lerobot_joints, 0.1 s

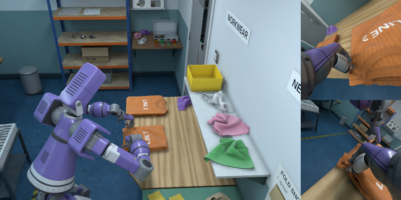R joints 66 54 -67 117 64 -41 -12, 416 -74 810, 5 11 -99, 40 91 13, 1, tips 16 34 125, 22 50 125, 8 50 125, -13 48 122. L joints 73 33 -61 96 33 -63 37, 569 83 814, 0 0 -100, -95 32 0, 0, tips 16 -43 123, 18 -60 124, 3 -55 127, -13 -52 122. Torso joints 421. Base. Camera -472 -1124 2141, 60 57 -56, 69 -72 1
{"right_j1.pos": 66.4, "right_j2.pos": 53.6, "right_j3.pos": -67.2, "right_j4.pos": 116.5, "right_j5.pos": 64.3, "right_j6.pos": -41.3, "right_j7.pos": -12.0, "right_grip.pos": 1, "right_thumb_x.pos": 15.7, "right_thumb_y.pos": 34.0, "right_thumb_z.pos": 125.0, "right_index_x.pos": 21.6, "right_index_y.pos": 49.6, "right_index_z.pos": 125.4, "right_middle_x.pos": 8.4, "right_middle_y.pos": 50.3, "right_middle_z.pos": 125.3, "right_ring_x.pos": -13.0, "right_ring_y.pos": 48.1, "right_ring_z.pos": 122.3, "left_j1.pos": 73.2, "left_j2.pos": 33.2, "left_j3.pos": -61.0, "left_j4.pos": 95.5, "left_j5.pos": 33.3, "left_j6.pos": -63.5, "left_j7.pos": 37.4, "left_grip.pos": 0, "left_thumb_x.pos": 16.2, "left_thumb_y.pos": -42.8, "left_thumb_z.pos": 122.9, "left_index_x.pos": 18.4, "left_index_y.pos": -60.4, "left_index_z.pos": 124.2, "left_middle_x.pos": 2.8, "left_middle_y.pos": -55.3, "left_middle_z.pos": 126.6, "left_ring_x.pos": -12.5, "left_ring_y.pos": -52.4, "left_ring_z.pos": 121.6, "t1.pos": 420.8, "forward.pos": 0.0, "left.pos": 0.0, "turn_left.pos": 0.0}

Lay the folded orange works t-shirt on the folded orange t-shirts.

{"right_j1.pos": 66.4, "right_j2.pos": 53.4, "right_j3.pos": -67.2, "right_j4.pos": 116.4, "right_j5.pos": 64.0, "right_j6.pos": -41.5, "right_j7.pos": -11.8, "right_grip.pos": 0, "right_thumb_x.pos": 20.7, "right_thumb_y.pos": 77.7, "right_thumb_z.pos": 101.5, "right_index_x.pos": 17.6, "right_index_y.pos": 23.6, "right_index_z.pos": 111.7, "right_middle_x.pos": 4.7, "right_middle_y.pos": 38.2, "right_middle_z.pos": 118.6, "right_ring_x.pos": -12.8, "right_ring_y.pos": 48.3, "right_ring_z.pos": 121.9, "left_j1.pos": 73.2, "left_j2.pos": 33.4, "left_j3.pos": -61.0, "left_j4.pos": 95.5, "left_j5.pos": 33.7, "left_j6.pos": -63.3, "left_j7.pos": 37.0, "left_grip.pos": 0, "left_thumb_x.pos": 20.5, "left_thumb_y.pos": -77.6, "left_thumb_z.pos": 101.4, "left_index_x.pos": 19.6, "left_index_y.pos": -41.5, "left_index_z.pos": 116.4, "left_middle_x.pos": 4.9, "left_middle_y.pos": -39.2, "left_middle_z.pos": 118.3, "left_ring_x.pos": -12.5, "left_ring_y.pos": -52.3, "left_ring_z.pos": 121.6, "t1.pos": 420.8, "forward.pos": 0.1, "left.pos": 0.2, "turn_left.pos": 0.0}
